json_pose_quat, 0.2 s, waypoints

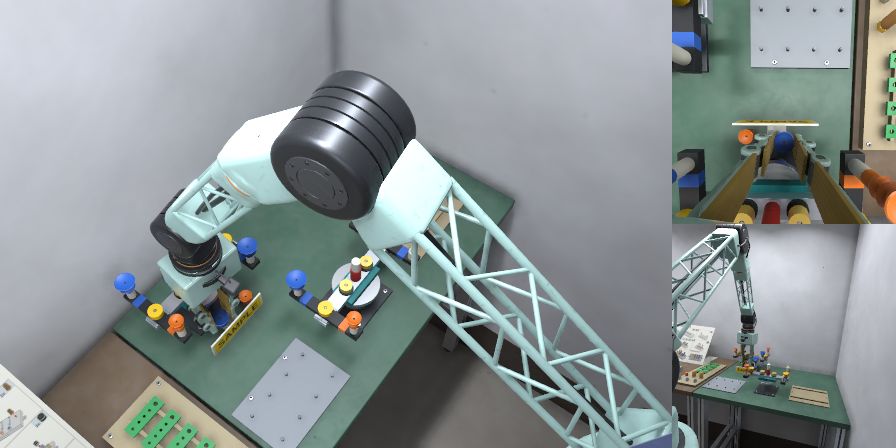R 813 99 48, 0 0 -100, 13 99 0, 36. Base. Camera 240 432 1312, 34 -43 -84, -80 -60 -1
{"arm": {"position": [0.813, 0.099, 0.048], "rotation": [0.000, -0.063, -0.998, -0.001], "gripper": 0.036}, "base": [0.000, 0.000, 0.000]}

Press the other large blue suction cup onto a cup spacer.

{"arm": {"position": [0.806, 0.094, 0.066], "rotation": [-0.001, -0.063, -0.998, -0.001]}, "base": [0.000, 0.000, 0.001]}
